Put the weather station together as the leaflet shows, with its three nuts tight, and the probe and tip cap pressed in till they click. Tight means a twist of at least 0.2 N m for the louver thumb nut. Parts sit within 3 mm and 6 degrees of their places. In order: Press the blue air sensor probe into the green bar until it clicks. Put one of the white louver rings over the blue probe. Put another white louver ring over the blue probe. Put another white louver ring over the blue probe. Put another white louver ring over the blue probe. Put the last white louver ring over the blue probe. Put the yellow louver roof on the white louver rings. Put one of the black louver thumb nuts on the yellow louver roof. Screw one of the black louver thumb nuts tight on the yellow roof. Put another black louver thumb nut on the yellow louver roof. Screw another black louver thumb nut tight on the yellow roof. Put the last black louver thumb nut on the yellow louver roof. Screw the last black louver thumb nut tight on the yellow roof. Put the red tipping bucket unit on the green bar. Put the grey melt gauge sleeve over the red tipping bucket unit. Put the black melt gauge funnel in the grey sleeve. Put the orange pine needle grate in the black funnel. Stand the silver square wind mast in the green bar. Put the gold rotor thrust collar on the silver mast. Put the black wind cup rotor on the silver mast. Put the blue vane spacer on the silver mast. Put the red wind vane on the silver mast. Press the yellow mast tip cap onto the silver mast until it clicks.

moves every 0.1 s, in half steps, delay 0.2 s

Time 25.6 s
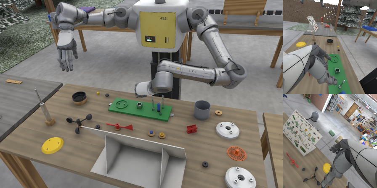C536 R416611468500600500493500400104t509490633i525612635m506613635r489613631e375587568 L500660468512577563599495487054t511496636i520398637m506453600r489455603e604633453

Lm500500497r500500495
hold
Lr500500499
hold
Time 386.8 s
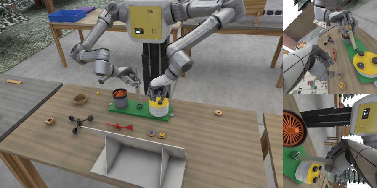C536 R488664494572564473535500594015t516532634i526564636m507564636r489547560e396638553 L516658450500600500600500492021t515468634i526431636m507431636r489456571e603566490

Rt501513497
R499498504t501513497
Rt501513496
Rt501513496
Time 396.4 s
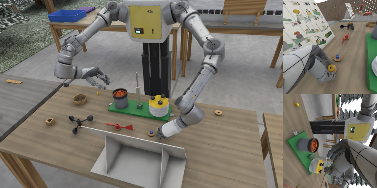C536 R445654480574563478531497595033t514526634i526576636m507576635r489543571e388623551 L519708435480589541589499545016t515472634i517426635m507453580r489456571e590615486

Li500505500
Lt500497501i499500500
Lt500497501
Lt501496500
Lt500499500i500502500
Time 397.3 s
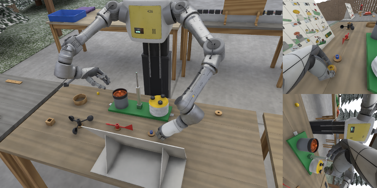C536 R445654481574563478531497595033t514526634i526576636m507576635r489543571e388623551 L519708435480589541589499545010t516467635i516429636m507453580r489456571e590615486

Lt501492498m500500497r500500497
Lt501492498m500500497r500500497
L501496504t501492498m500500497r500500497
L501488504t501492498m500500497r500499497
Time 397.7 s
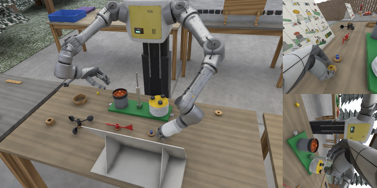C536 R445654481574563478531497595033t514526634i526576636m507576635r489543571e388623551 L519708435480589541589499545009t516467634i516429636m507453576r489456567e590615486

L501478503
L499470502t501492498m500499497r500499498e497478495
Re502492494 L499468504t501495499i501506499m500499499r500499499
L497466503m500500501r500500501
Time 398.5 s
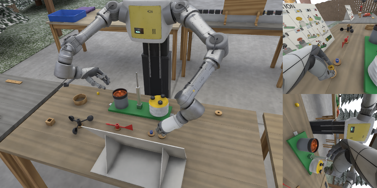C536 R445654480574563478531497595033t514526634i526576636m507576635r489543571e388622551 L519700435481589541589499545009t516466634i517430636m507452572r489455563e593608485

L468414559502516501500e509434497
L463414568502518501500
L463416570502518501500t501493498i501507498
L464420572501518498500m500499499r500500499
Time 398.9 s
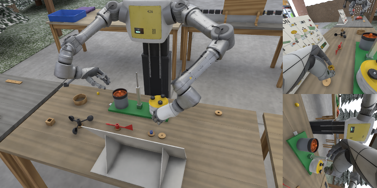C536 R445654481574563478531497595033t514526634i526576636m507576635r489543571e388622551 L514685444485589542593499536008t516466634i517430636m507453573r489455564e597596485

L462418572501518498500t501492498i501508498
L460418571502518501500t501492498m500499498r500499498e493448502
L462418572502518501500e487450500
L462418572502518501500e485456499
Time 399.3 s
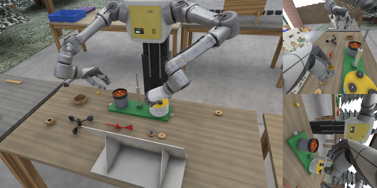C536 R445654480574563478531497595033t514526634i526576636m507576635r489543571e388622551 L507668458491589544597498524008t516466634i517430636m507452572r489455564e599582486

L462418572502518501500e485454501
L462420572502518501500
L461422574502518501500
L463430570502516501500
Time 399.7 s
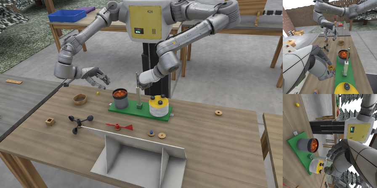C536 R445654480574563478531497595033t514526634i526576636m507576635r489543571e388622551 L499651473496589545599499511009t516466634i517430636m507452570r489454562e598571487

L466440565502514501500
L471466556502512501500
L478494543500510500500e471492493
L488512525500506500500t501493498i500507498m500500499
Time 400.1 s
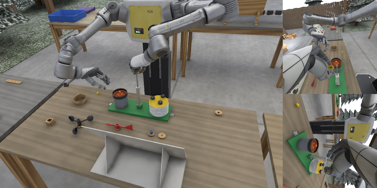C536 R445654481574563478531497595033t514526634i526576636m507576635r489543571e388622551 L492637487501589545600499500009t516466634i517430636m507452570r489454562e595563487

L497518510t501495499i500505499m500500501r500501501
L501512503r500501502
Lm500501502
Lm500501502
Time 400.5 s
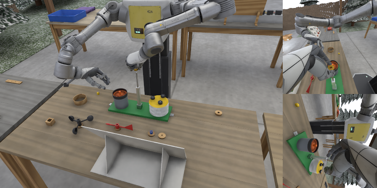C536 R445654481574563478531497595033t514526634i526576636m507576635r489543571e388623551 L489638493504589545600499495009t516466634i516430636m507452570r489454562e591562486

hold
L501500503
L501506503499500502500
L501510503499500504500
L501512503499500504500
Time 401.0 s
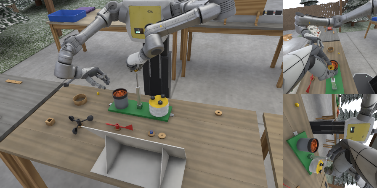C536 R445654481574563478531497595033t514526634i526576636m507576635r489543571e388623551 L489639493503589546600499495008t516466634i516430636m507453573r489455564e591562486

L501510503
L501510503
L501512504
L501520504
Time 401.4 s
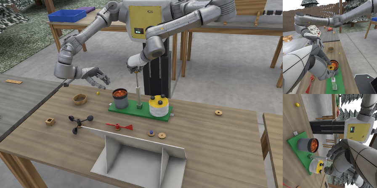C536 R445654481574563478531497595033t514526634i526576636m507576635r489543571e388623551 L489641493501589545600501495008t516466634i516430636m507453573r489455564e592564486

L501530503
L502538501
L501544503e489528490
L501548503e482526490
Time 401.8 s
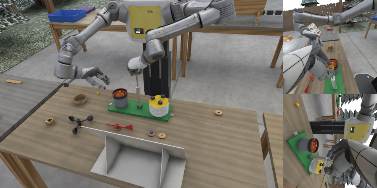C536 R445654481574563478531497595033t514526634i526576636m507576635r489543571e388623551 L489646493502589545600501495008t516466634i516430636m507453573r489455564e591567485

L499550502
L501550503
L501546503
L501540503
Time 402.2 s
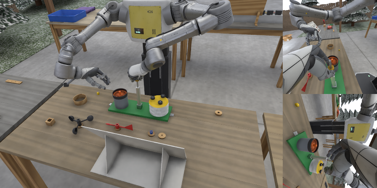C536 R445654481574563478531497595033t514526634i526576636m507576635r489543571e388623551 L489656493502589545600501495008t516466634i516430636m507453573r489455564e589572483

L501530503
L501520503
L501512504
hold
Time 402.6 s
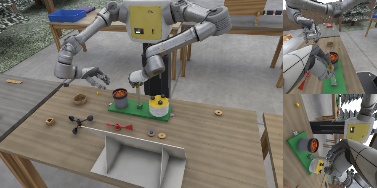C536 R445654480574563478531497595033t514526634i526576636m507576635r489543571e388623551 L489665493502589545600501495008t516466634i516430636m507453573r489455564e588578482

hold
L499500502
hold
R499500502 Lt501496499i501504499r500500501
R496502501501504503500 L501500503t500499500i500501500
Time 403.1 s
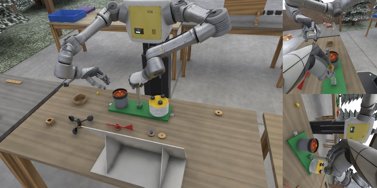C536 R445654481574563478531497595033t514526634i526576636m507576635r489543571e388623551 L489667493501589545600501495008t516466634i516430636m507453573r489455564e588579482

R492506499504510506500 Lt500501500i500499500r500500499
R484512497508516509500 Lr500500499
R477518495511522512500 Lt500501500i500499500
R471522493512526514500 Lt500501500
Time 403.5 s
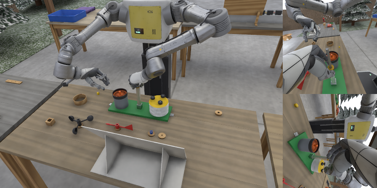C536 R443655480571566476536496593033t514526634i526576636m507576635r489543571e387623552 L489667493501589545600501495010t516467634i516429636m507453573r489455564e587579482

R469524492514530515500 Lt500503500i500497500
R469524492516532516500 Lt499506500i500495500m500500502r500501502
R469524492516532516500 L501496503i500497500m500501503r500501505
R469524492514530515500e492490506 L501484496m500500505r500501505e496496499
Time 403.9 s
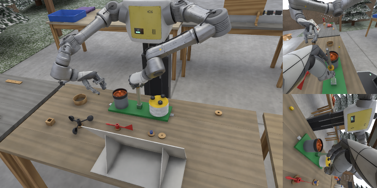C536 R437661478559575470554491584033t514526634i526576636m507576635r489543571e385623554 L489667493501589545600501495013t515469634i516427636m507453573r489455564e587579482

R469524492515530513500 L500468487i500501499m499500505r500500504e500492500
R470522490517532514500 L500454479m500500502r500500503e501484503
R470524490517532514500 L501450477m500500502
R470524490515532511500 L500456479
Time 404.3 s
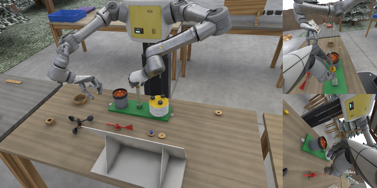C536 R429666475544584468572488568033t514526634i526576636m507576635r489543571e382621557 L489662491501589545600501495018t515473634i517425636m507454579r489456570e588577482

R470524490515532511500 L502460482496500501500
R471526491516532509500 L510460476489496503500
R471524491516532509500 L520452464484494505500
R471522491516532509500 L538448447477494505500e538466519
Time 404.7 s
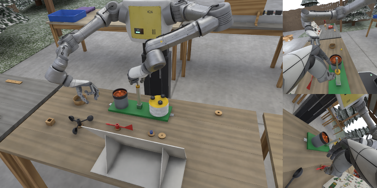C536 R422673472529591471587488548033t514526634i526576636m507576635r489543571e381621558 L489654486501590543600501495018t515473634i517425635m507454580r489456571e589573483

R470522488515532511500 L555452434474494502500e544460525
R470524488516532509500 L565456424470492501500
R470526488516534509500 L566460425471492499500
R470524488515534507500 L562462425472494497500
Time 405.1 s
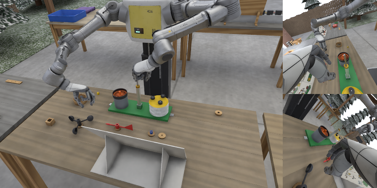C536 R415678470516596477596490525033t514526634i526576636m507576635r489543571e381621558 L498644473496596527600504500018t515473634i517425635m507454580r489456571e598565488

R470524490515534507500 L558466431475494494500
R470526490515532507500 L548470442479494493500e518480516
R470524488515532507500 L540474454483496494500e509482511
R470522488515532507500 L529482469489498496500
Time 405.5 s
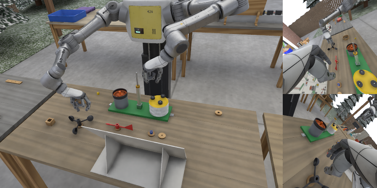C536 R408684468507599486600493499033t514526634i526576636m507576635r489543571e382621557 L510637456498600508600502504018t515473634i517425635m507454580r489456571e608560494

R471522491513532506500 L519488481492498498500
R477518493511526504500
R480514496508520502500e512496481 L503496499
R486508498506514502500
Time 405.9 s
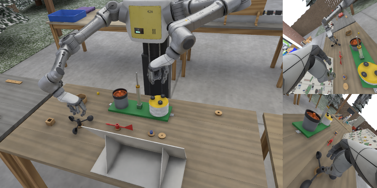C536 R401690465501600496597498476033t514526634i526576636m507576635r489543571e384622555 L516633450500600500600500506018t515473634i517425635m507454580r489456571e610557496

R492504499503510503500
R497502501
hold
hold
